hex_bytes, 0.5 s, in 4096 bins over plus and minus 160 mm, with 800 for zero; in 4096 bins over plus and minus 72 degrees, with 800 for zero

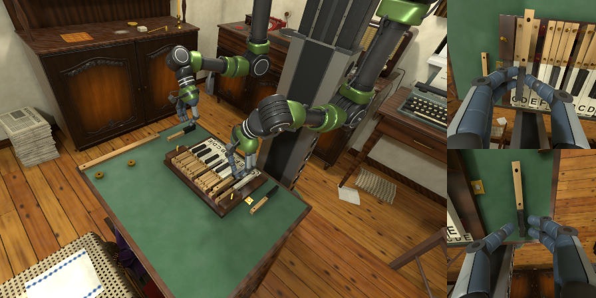R -84 557 786, -3 100 -4, -71 0 70, 21, tips 0 -20 146, 12 19 146, -12 18 146. L 103 528 499, -4 98 -17, -71 9 70, 6, tips 0 11 144, 12 -12 147, -12 -12 146. Base. Camera 1397, 7 66 75, 99 -11 0

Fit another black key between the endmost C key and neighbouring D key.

80D7FB8447FE809807D488008008008008008008008008008047F48387F97F2801FFF800804811800800800800800800800800800
